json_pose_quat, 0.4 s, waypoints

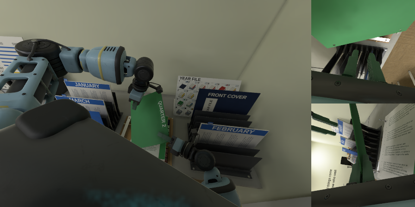R 349 155 195, 12 98 -18, 45 -22 -87, 2. L 386 321 281, -11 27 -96, -95 -30 2, 21. Base. Head 30 45. Camera 102 41 681, 61 35 -71, 50 -87 0
{"right": {"position": [0.349, 0.155, 0.195], "rotation": [0.610, -0.754, -0.141, -0.197], "gripper": 0.002}, "left": {"position": [0.386, 0.321, 0.281], "rotation": [0.079, -0.798, 0.585, 0.125], "gripper": 0.021}, "base": [0.000, 0.000, 0.000], "head": [0.524, 0.787]}

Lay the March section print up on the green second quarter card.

{"right": {"position": [0.334, 0.149, 0.158], "rotation": [0.681, -0.720, 0.042, -0.128], "gripper": 0.000}, "left": {"position": [0.380, 0.313, 0.222], "rotation": [0.084, -0.817, 0.557, 0.125]}}
